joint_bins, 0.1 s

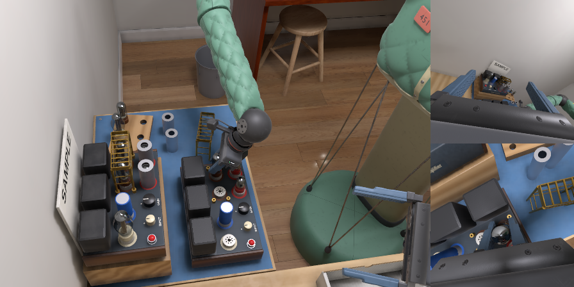R joints 82 32 -107 111 -130 85 -61, 725 -84 108, 39 -24 -89, -53 -85 0, 28. L joints -33 99 31 123 7 5 -69, 733 370 520, 74 -66 -11, -58 -71 40, 110. Torso joints 784. Base. Camera 1064 509 1061, -31 -54 -78, -89 45 4

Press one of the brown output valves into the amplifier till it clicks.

128 128 128 128 128 128 128 41 127 128 128 128 128 128 128 255 128 128 128 128
